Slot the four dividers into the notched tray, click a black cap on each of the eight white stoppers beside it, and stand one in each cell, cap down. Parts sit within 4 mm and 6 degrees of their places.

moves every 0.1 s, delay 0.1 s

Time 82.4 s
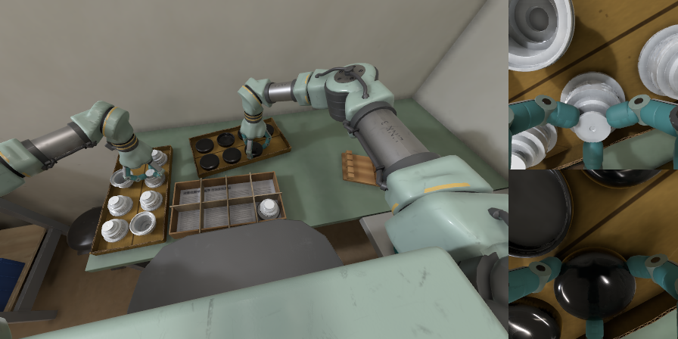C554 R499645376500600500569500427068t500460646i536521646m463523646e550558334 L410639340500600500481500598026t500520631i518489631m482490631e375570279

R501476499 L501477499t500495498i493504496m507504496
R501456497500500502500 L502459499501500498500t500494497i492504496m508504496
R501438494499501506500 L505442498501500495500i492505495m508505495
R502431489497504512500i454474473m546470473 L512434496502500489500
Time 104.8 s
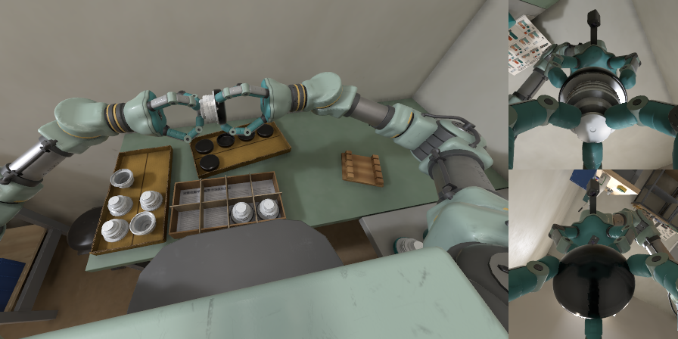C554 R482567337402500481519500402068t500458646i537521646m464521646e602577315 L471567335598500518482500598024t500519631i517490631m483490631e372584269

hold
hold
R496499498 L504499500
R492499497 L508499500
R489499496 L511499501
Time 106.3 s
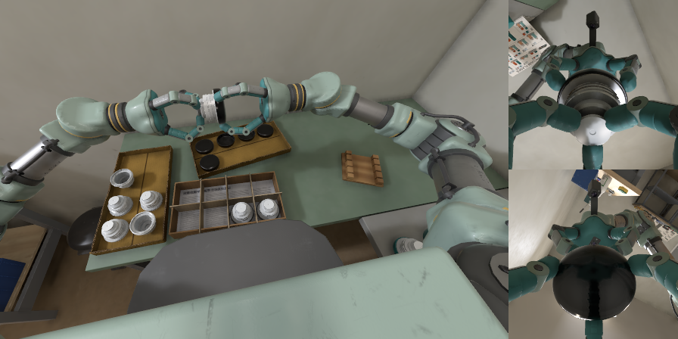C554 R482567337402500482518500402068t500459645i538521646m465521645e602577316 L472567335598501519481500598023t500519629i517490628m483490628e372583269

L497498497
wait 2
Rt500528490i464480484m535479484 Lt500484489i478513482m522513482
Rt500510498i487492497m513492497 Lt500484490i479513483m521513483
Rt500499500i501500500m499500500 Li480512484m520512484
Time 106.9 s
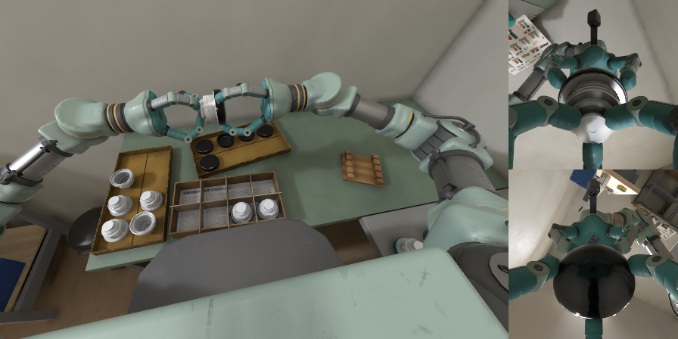C554 R482567336402500481519500402068t500458645i538521646m464521646e602577315 L471567334598500518482500598023t500519630i517490630m483490630e372583269

Rt500498500i501501500m499501500 Lt500485490
Rt500497500i502501500m498501500 L498499499t500485490
Rt500497500i503502500m497501500
Rt500497500
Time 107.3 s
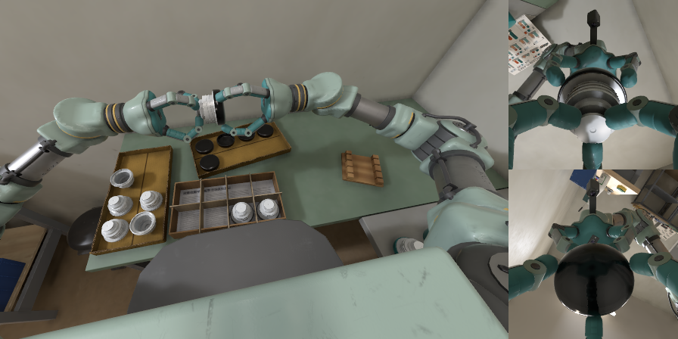C554 R483567337402500481519500402074t500455646i540522646m462523646e603577315 L471567334598500518482500598023t500519630i517490630m483489630e372583268

Ri501501500m497501500
R502499500 L498499498
R513499502t500499501 L488499496
R525501505501500498500t500499501 L477501494500500502500
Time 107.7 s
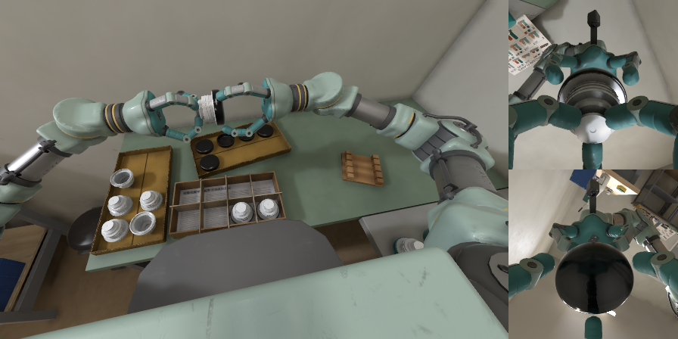C554 R483567337402500481519500402079t500453646i542524646m459524646e603577315 L470567334598500518482500598023t500519630i517490630m483489630e372583268

R532511509504500491500m499500501 L474508492498500510500
R531521513507500482500i500501500 L479516490497500519500
R524530515510499475500 L489523490495500526500
R517534517511499470500 L497528491494500530500
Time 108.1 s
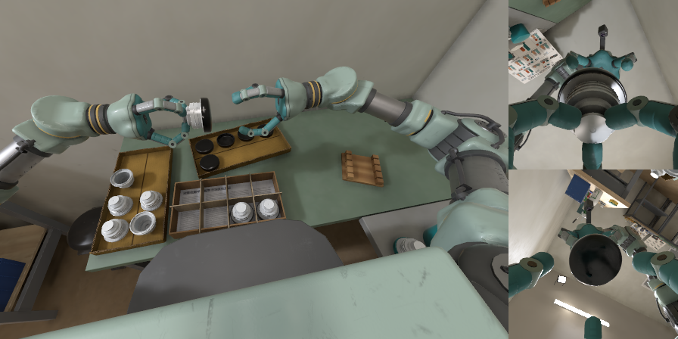C554 R493573341403516482519503402080t500452647i542524646m458524647e609571312 L462572332597517518482500598023t500519630i517490630m483489630e366576264

R512537518512498469500 L502530493494500532500
R510537518512498468500e485460517 L504530494494500532500
R510537518512497468500 L505530494494500532500
R510537517512497468500 L505530493494500533500
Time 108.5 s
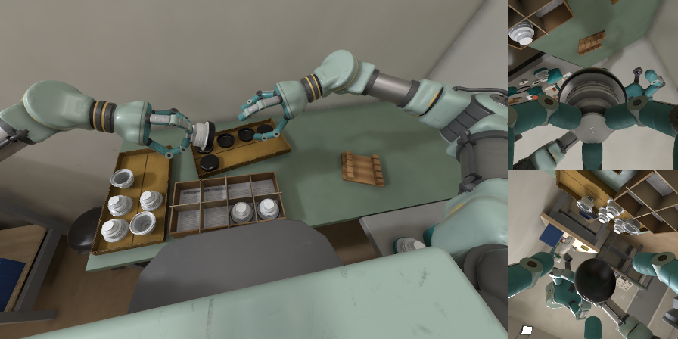C554 R497587347415551483524508403080t500452647i542524646m458524647e606558317 L463584330585551516482500598023t500519630i517490630m483489630e366564268

R509537517512496468500 L506530493494500533500
R509538516511496467500 L506530493494500533500
R508538517511495467500 L506530494494500533500
R508538516510495467500 L506531494494500533500t500485491i479510485m519513485
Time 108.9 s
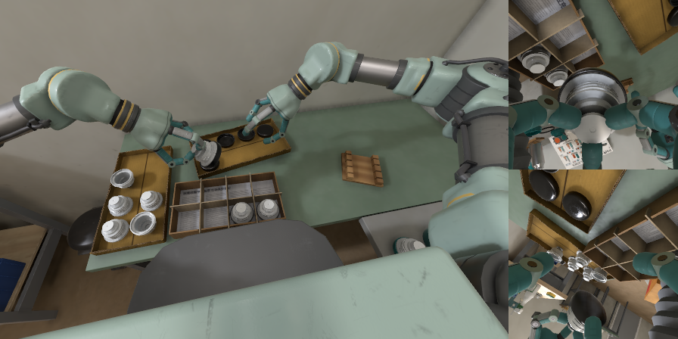C554 R501599352436576487531510405080t500452647i542524646m458524647e599551321 L464594328564576511482501598023t500519630i517490630m483489630e370556276

R508538517510495468500 L507531494494500533500
R508538516509495468500 L507531493494500532500
R508538516509494468500 L507531493495500532500
R507536515508494469500 L507531493495500531500
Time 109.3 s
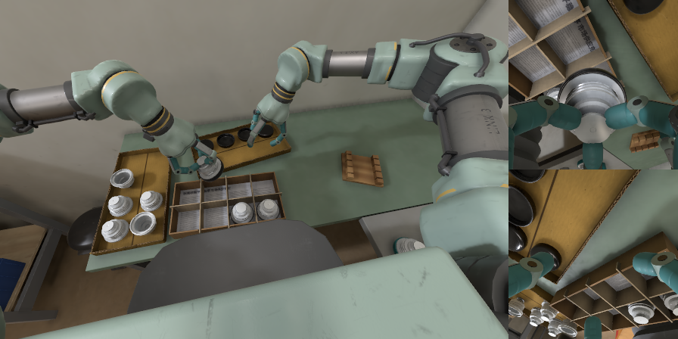C554 R504613358468595493540507409080t500452647i542524646m458524647e586543327 L465605326533594505482501598023t500519631i517490630m483490630e382546289

R506529513507495474500 L506530494496500527500
R504522509505496480500 L505526496497500522500
R503512505503498488500 L503518497498500514500
R501505501
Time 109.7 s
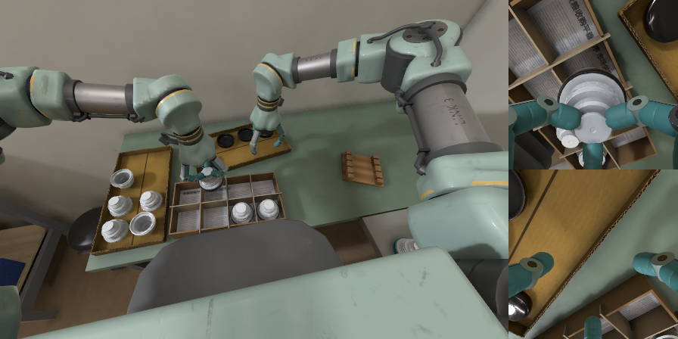C554 R507623362496600499546500411080t500452647i542524646m458524647e569540332 L466615324504600501482500598023t500519631i517490630m483490630e398541300

L500502498
R500499499501500499500
hold
hold
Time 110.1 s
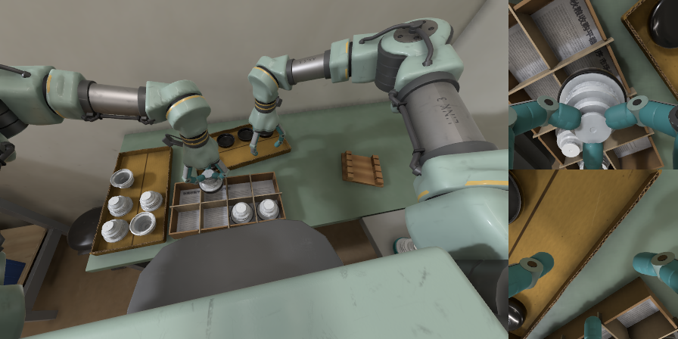C554 R507624363500600500546500411080t500452647i542524646m458524647e566540332 L466617324500600500482500598023t500519631i517490630m483490630e402540303

L500510498501500500500
L499521498503500500500e501512502
L499531497
L499534498
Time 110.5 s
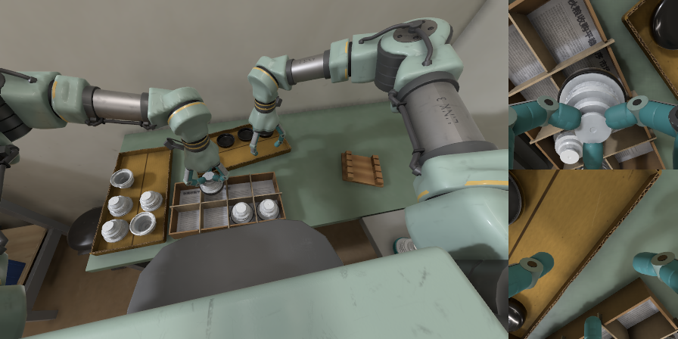C554 R507624363500600500546500411080t500452647i542524646m458524647e566540332 L466621324500600502482498598023t500519631i517490630m483490630e402542303

L499535498
L500533499
L500527499
L500521499
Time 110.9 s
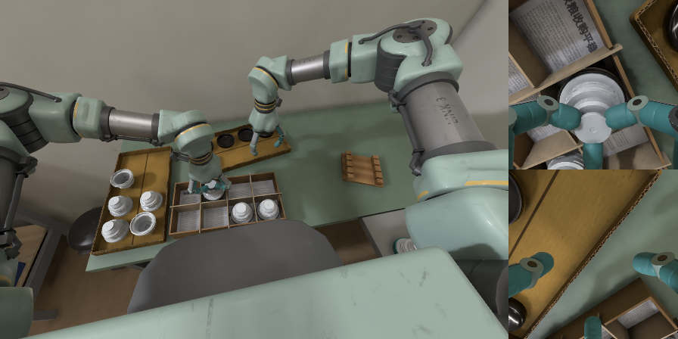C554 R507625363500600500546500411080t500452647i542524646m458524647e566540332 L466633324500600502482498598023t500519631i517490630m483490630e402549304

L500512499
hold
L500501499
hold
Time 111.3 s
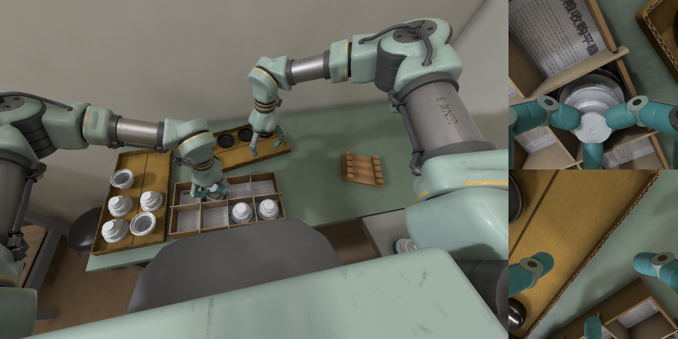C554 R507624363500600500546500411080t500452647i542524646m458524647e566540333 L466637324500600503482497598023t500519631i517490630m483490630e403554304

hold
Lt500492496i489506494m511507494
Lt500500501i499500500m501500500
Lt500501500i501500500m499500500
Lt500503500i501499500m498499500
Lt500504500i502499500m498499500
Lt500508500i506496501m494497501
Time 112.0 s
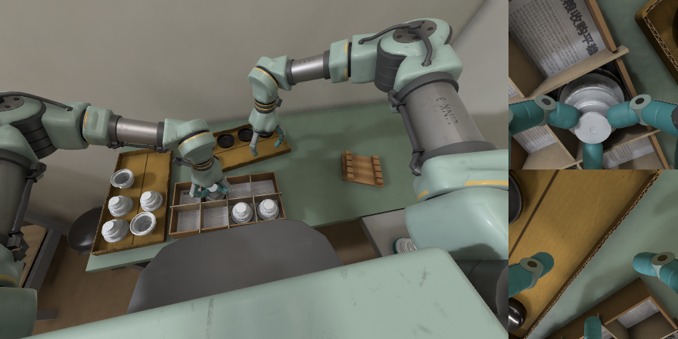C554 R507625363500600500546500411080t500452647i542524646m458524647e566540333 L466637324500600503482497598028t500522631i519489630m481489630e403553304

Lt500509501i508495502m492496502
Lt500506501i509495502m491496502
Lt500502501i505498502m492496503
Li501500501m493496504
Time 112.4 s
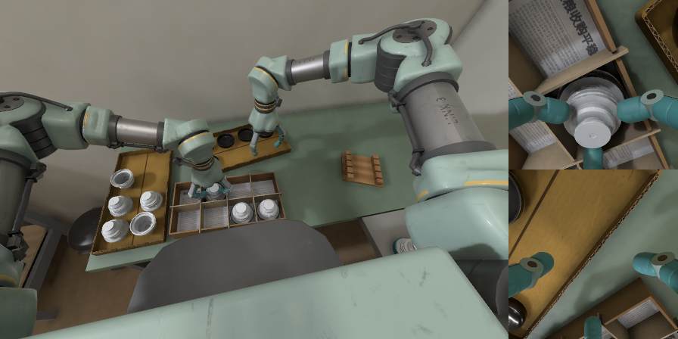C554 R507625363500600500546500411080t500452647i542524646m458524647e566540332 L466637324500600502482498598047t500531632i527484632m473485632e403554304

L500491499m500500501
L500476499t500499500m503501500
L493464505
L479461517499500500500i499500500m502501499
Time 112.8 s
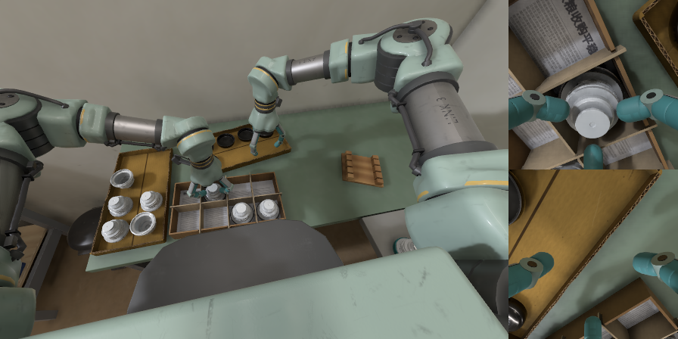C554 R507625363500600500546500411080t500452647i542524646m458524647e566540332 L466634324500600503482497598046t500530632i527485633m472484633e403552304

L468469525498500500500
L465481528
L472492522498500500500
L483497513
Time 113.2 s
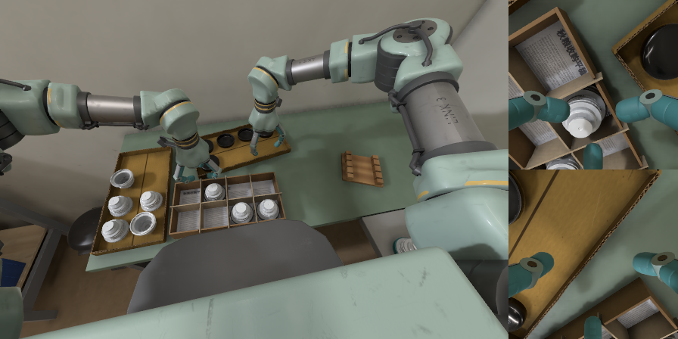C554 R507625363500600500546500411080t500452647i542524646m458524647e566540332 L456624333500600501482499598044t500530632i526485632m474485632e397544300

hold
hold
hold
hold
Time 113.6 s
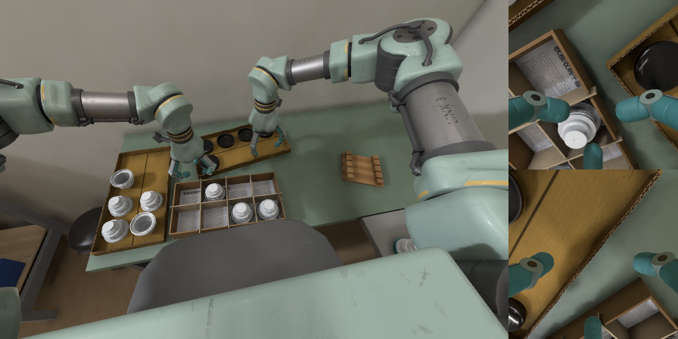C554 R507625363500600500546500411080t500452647i542524646m458524647e566540332 L454624334500600500482500598044t500530632i526485632m474485632e396544300

B501501505
B502505518
B504510536
B506514551
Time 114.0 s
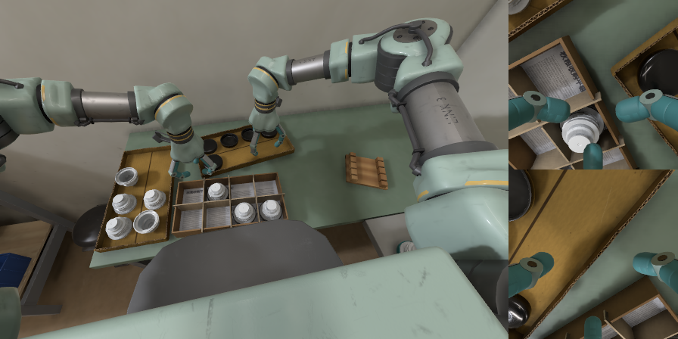C554 R507625363499600500546500411080t500452647i542524646m458524647e567540331 L453624334499600500482500598044t500530632i526485632m474485632e396544301

B507516560
B507517562
B506516557
B505512545
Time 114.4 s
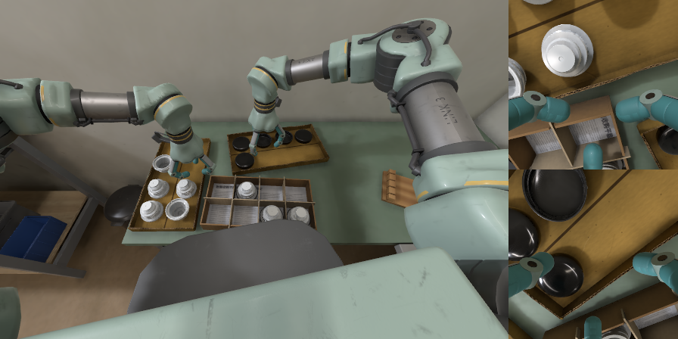C554 R508625363500600500546500411080t500452647i542524646m458524647e567540332 L454625334500600500482500598044t500530632i526485632m474485632e397544299

B503507528
hold
hold
hold
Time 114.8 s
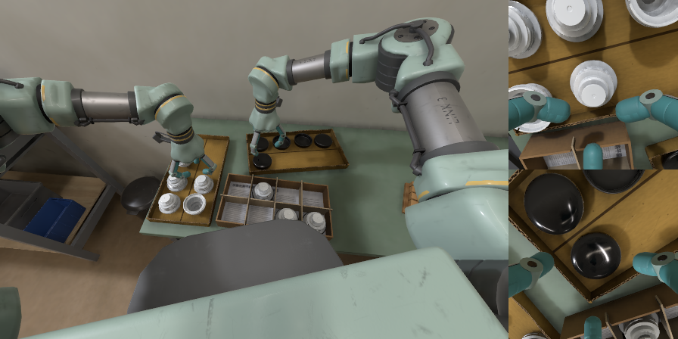C554 R508624363500600500546500411080t500452647i542524646m458524647e567540332 L454624334500600500482500598044t500530632i526485632m474485632e397544300

hold
hold
hold
hold
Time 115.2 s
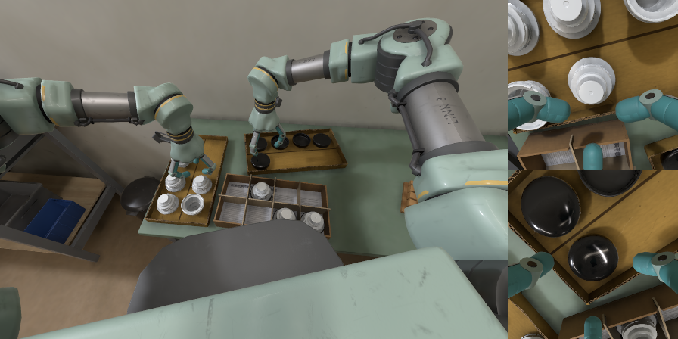C554 R507625363500600500546500411080t500452647i542524646m458524647e566540332 L454624334500600500482500598044t500530632i526485632m474485632e396544300

hold
hold
R500507499
R499516499
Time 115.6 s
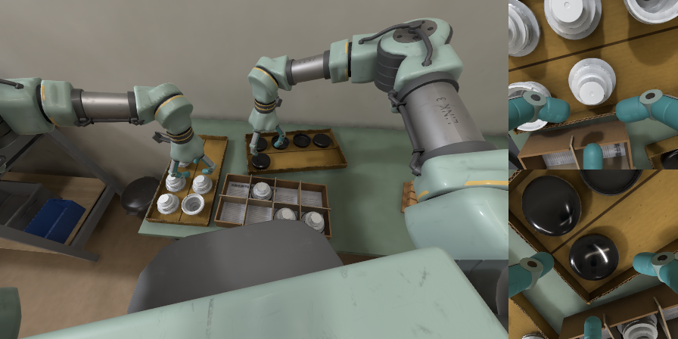C554 R507625363500600500546500411080t500452647i542524646m458524647e566540332 L454624334500600500482500598044t500530632i526485632m474485632e396544300

R498522498
R498521498
R499514498
hold
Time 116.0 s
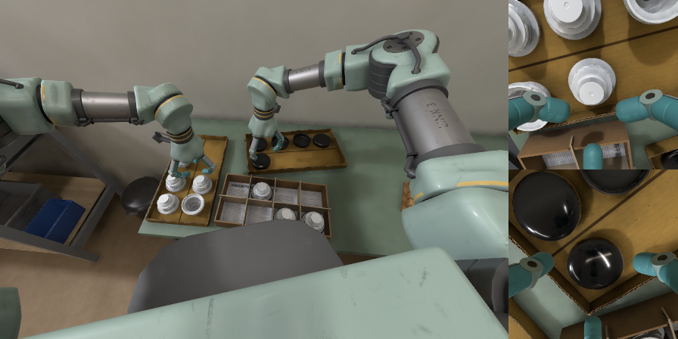C554 R507631363500600500546500411080t500452647i542524646m458524647e565544333 L454624334500600500482500598044t500530632i526485632m474485632e396544300

hold
hold
hold
R500508496 L499509498
R499517493 L499520498
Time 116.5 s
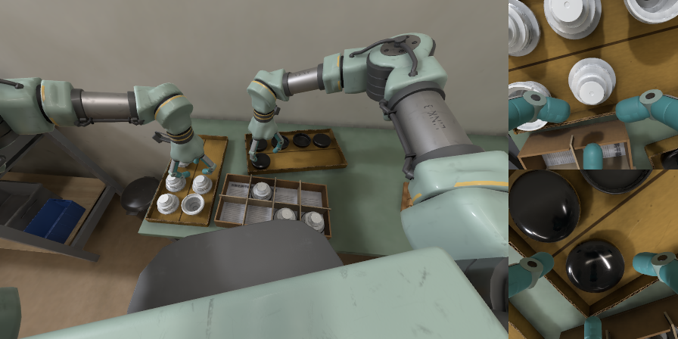C554 R507633363500600500546500411080t500452647i542524646m458524647e565546333 L454625334500600500482500598044t500530632i526485632m474485632e396544300

R499525492 L498531498
R499527493 L498534498
R500525495 L499531498
R500520497 L500525498
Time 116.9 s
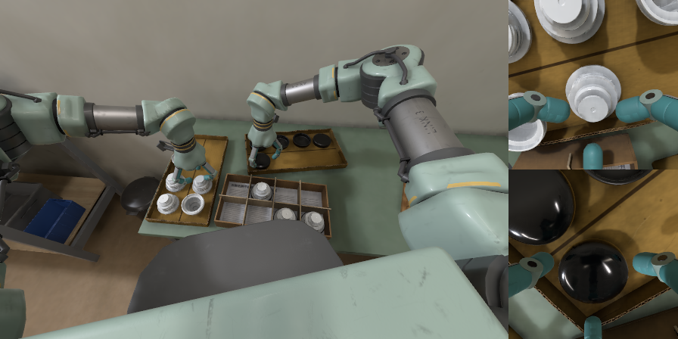C554 R506641361500600500546500411080t500452647i542524646m458524647e564550333 L453634334500600500482500598044t500530632i526485632m474485632e396550300

R500512498 L500515499
hold
hold
hold
